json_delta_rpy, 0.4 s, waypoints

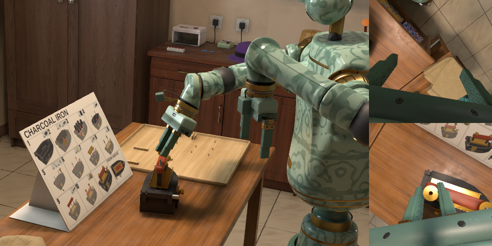R 536 85 971, 43 21 -88, 44 -90 0, 24. L 315 363 1117, 0 -1 -100, -30 96 -1, 110. Base. Camera 499 1714 1635, -1 -94 -33, -100 -1 6

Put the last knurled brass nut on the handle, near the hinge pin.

{"right": {"position": {"x": 5.1, "y": 3.4, "z": -9.1}, "rotation": {"roll": 0.3, "pitch": -0.7, "yaw": -0.4}, "grip": 0.11}, "left": {"position": {"x": -0.2, "y": -0.3, "z": 0.2}, "rotation": {"roll": 0.1, "pitch": 0.0, "yaw": -0.4}}, "base": {"forward": 0.2, "left": 0.2, "turn_left": 0.0}}
